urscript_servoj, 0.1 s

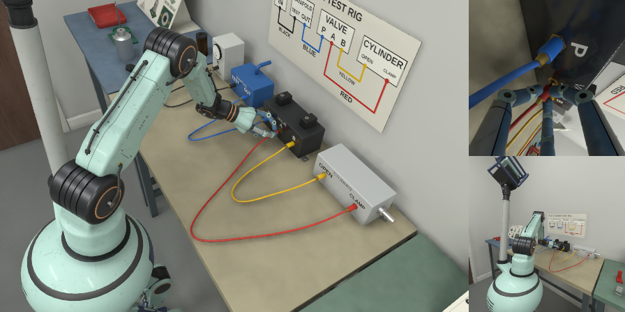R joints -36 48 99 78 -59 -17, 588 196 51, 78 -43 -45, 27 -42 87, 13, tips 0 -16 146, 11 6 144, -13 9 146. Torso joints 280. Base. Camera 45 -589 924, 31 61 -73, 90 -43 2
servoj([-0.6202, 0.8354, 1.7310, 1.3637, -1.0237, -0.2932])
rq_move(231)
set_thumb([0.000, -0.016, 0.146])
set_index([0.011, 0.006, 0.144])
set_middle([-0.013, 0.009, 0.146])
set_torso([0.280])
set_base([0.000, 0.000, 0.0000])

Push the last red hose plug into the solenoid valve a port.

servoj([-0.6198, 0.8391, 1.7204, 1.3752, -1.0243, -0.3084])
rq_move(255)
set_thumb([0.000, -0.013, 0.145])
set_index([0.010, 0.006, 0.144])
set_middle([-0.010, 0.005, 0.144])
